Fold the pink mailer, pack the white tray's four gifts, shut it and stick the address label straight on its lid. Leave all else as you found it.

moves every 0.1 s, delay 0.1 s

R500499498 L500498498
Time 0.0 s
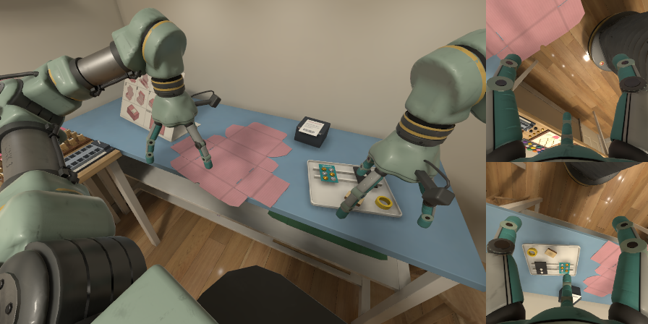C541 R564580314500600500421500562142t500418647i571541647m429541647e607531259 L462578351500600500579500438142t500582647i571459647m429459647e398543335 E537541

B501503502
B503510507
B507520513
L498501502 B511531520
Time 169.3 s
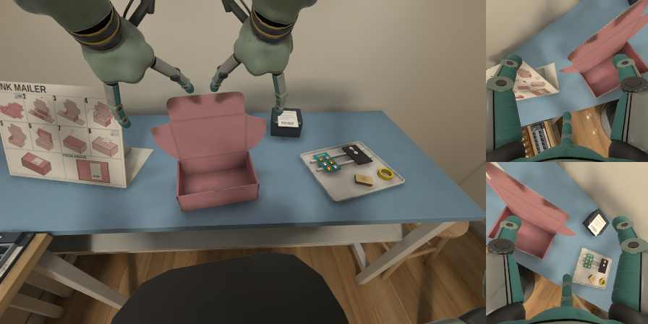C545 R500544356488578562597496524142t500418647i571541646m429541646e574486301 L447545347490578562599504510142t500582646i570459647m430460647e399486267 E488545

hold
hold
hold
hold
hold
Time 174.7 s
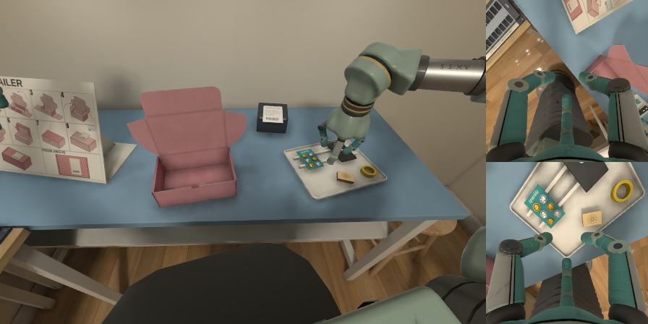C546 R564598354506599514551509414051t500466646i529517647m471517647e617532305 L398543318495598517512483598044t500530647i525485647m474485647e374499243 E485546

R533518499493517504500 L501499499500500500500
R535521499493518505500 L501498499
R535521499493518505500e513521488
R525515499495513503500e509517492
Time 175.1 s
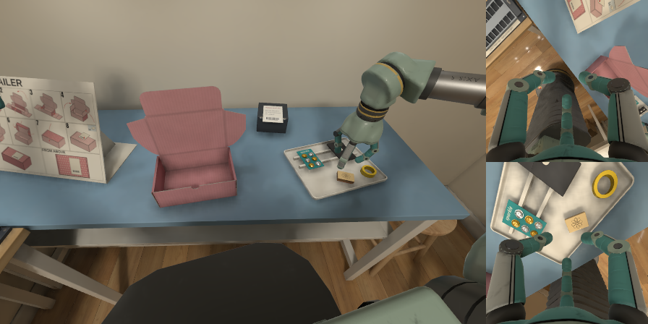C546 R575604354503600504532503405051t500466646i529517647m471517647e622538300 L398543317496599517510484598044t500530647i525485647m474485647e374499243 E485546

R514507499498507501500e504510497
R504501499
hold
hold
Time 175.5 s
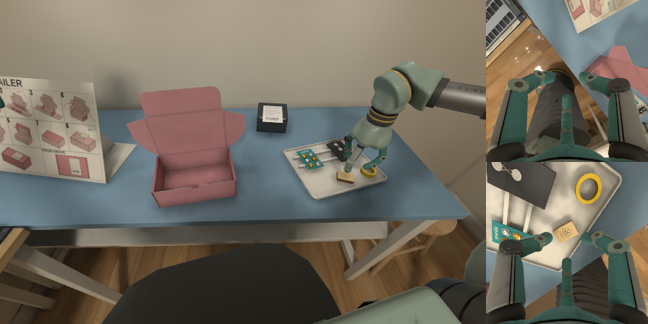C546 R581609354500600500521500402051t500466646i529517647m471517647e624543298 L398543317496599517510484598044t500530647i525485647m474485647e374499243 E485546

hold
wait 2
R499498499
R498498499
hold
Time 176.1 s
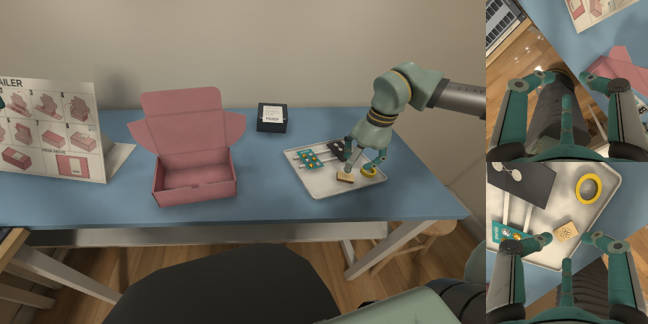C546 R581609354500600500521500402051t500466646i529517647m471517647e624543298 L398543317496599517510484598044t500530647i525485647m474485647e374499243 E485546

hold
hold
hold
R500514499
R500528499500499500500
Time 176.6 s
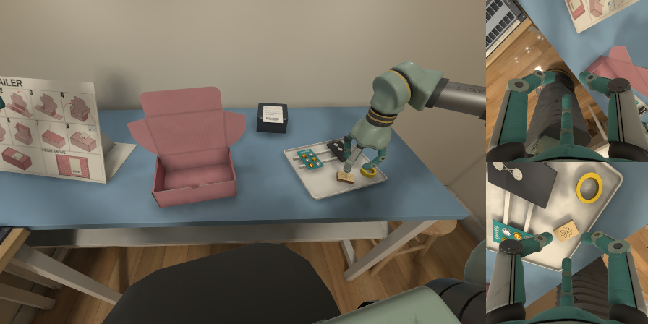C546 R581609354500600500521500402051t500466646i529517647m471517647e624542298 L398543317496599517510484598044t500530647i525485647m474485647e374499243 E485546

R500536499
R500533500
R500525500
R500519499
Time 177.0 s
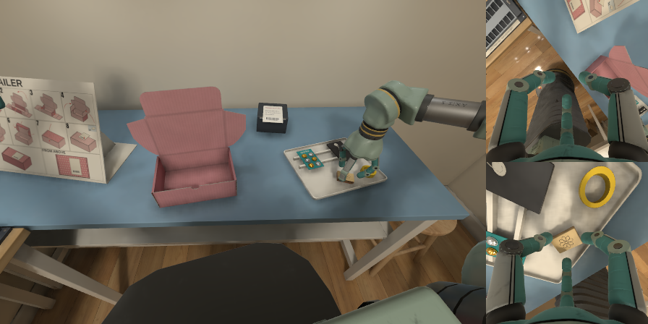C546 R581620354500600500522500402051t500466646i529517647m471517647e624546299 L398543317496599517510484598044t500530647i525485647m474485647e374499243 E485546

R499510498
R499504498
R499500499
R500499499
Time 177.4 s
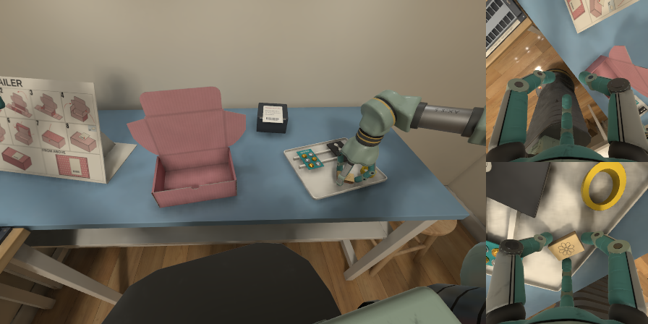C546 R581624354500600500522500402051t500466646i529517647m471517647e624547300 L398543317496599517510484598044t500530647i525485647m474485647e374499243 E485546

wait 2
Rt500504500i495497500m505498500
hold
Rt500504500i495497500m505498500
Rt500504501i495497500m505497500
Rt500504500i495497500m505497500
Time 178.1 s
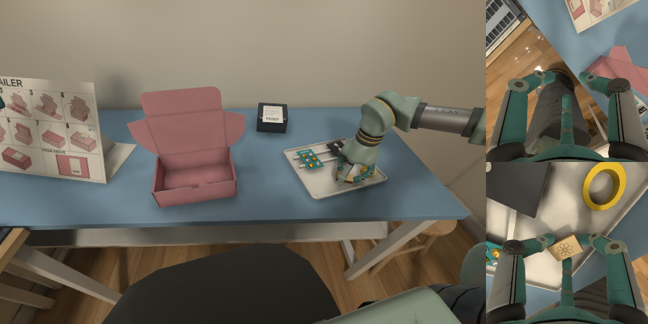C546 R581624354500600500522500402043t500470646i525514647m475515647e624547300 L398543317496599517510484598044t500530647i525485647m474485647e374499243 E485546

Rt500505500i499499500m502499500
Rt500503499i496497498m504497498
Rt500506497i491495496m509495496
Rt500509496i488493494m512492494
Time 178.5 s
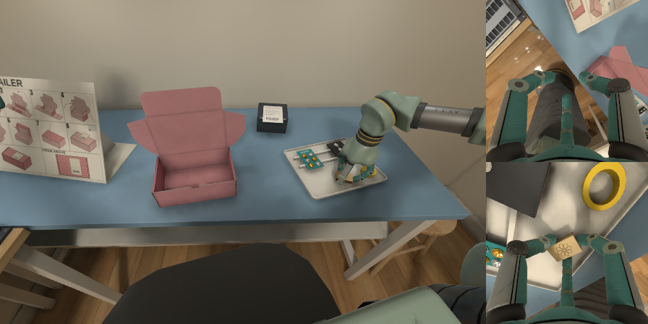C546 R581624354500600500522500402038t500472647i523513647m477514647e624547300 L398543317496599517510484598044t500530647i525485647m474485647e374499243 E485546

Ri490494495m511493495
Ri493497497m510492495
Ri495498498m510491495
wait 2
R500497499m509490495
R500495499
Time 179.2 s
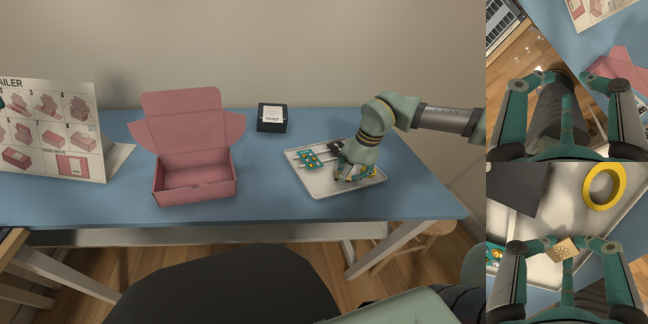C546 R581624354500600500522500402033t500473646i518510645m479514646e624547300 L398543317496599517510484598044t500530647i525485647m474485647e374499243 E485546

R500490499
R499484499
R499475499i495499499m508490496
R499465499
